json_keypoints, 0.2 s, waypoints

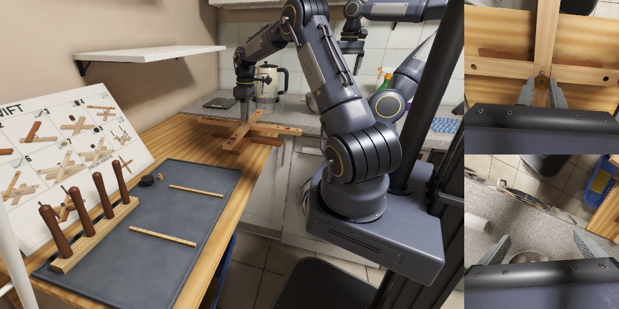R 240 -378 256, 0 0 -100, 72 70 0, 110. L 513 -64 106, 0 0 -100, -26 96 0, 25. Base. Camera 30 700 401, 52 -72 -46, -81 -58 -1
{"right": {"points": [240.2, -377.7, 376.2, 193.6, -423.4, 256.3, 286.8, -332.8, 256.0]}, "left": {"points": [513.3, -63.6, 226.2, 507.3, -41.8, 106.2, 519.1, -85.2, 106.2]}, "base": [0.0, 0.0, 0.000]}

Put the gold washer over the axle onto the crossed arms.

{"right": {"points": [240.0, -377.5, 376.2, 193.5, -423.4, 256.3, 286.7, -332.7, 256.0]}, "left": {"points": [507.5, -65.1, 222.7, 504.6, -55.3, 102.7, 509.9, -74.9, 102.7]}, "base": [0.0, -0.1, 0.000]}
